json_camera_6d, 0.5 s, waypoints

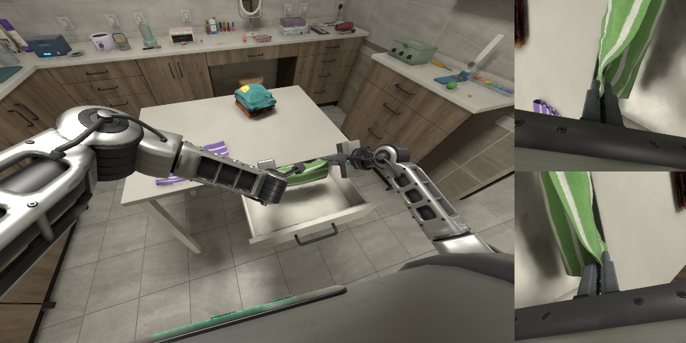R 249 -38 621, -42 0 91, -21 -97 -10, 4. L 39 11 583, 4 -11 99, 20 97 10, 4. Base. Head -12 52. Camera 1344, 0 -62 -79
{"right": {"position": [0.249, -0.038, 0.621], "rotation": [-0.884, 0.230, -0.406, -0.207, -0.973, -0.100], "gripper": 0.004}, "left": {"position": [0.039, 0.011, 0.583], "rotation": [0.978, -0.199, -0.064, 0.205, 0.974, 0.100], "gripper": 0.004}, "base": [0.000, 0.000, 0.000], "head": [-0.210, 0.908]}

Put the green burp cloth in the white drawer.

{"right": {"position": [0.247, -0.028, 0.645], "rotation": [-0.886, 0.224, -0.405, -0.214, -0.974, -0.071], "gripper": 0.006}, "left": {"position": [0.037, 0.020, 0.607], "rotation": [0.976, -0.208, -0.066, 0.212, 0.975, 0.070], "gripper": 0.000}, "base": [0.000, 0.000, 0.000], "head": [-0.208, 0.909]}
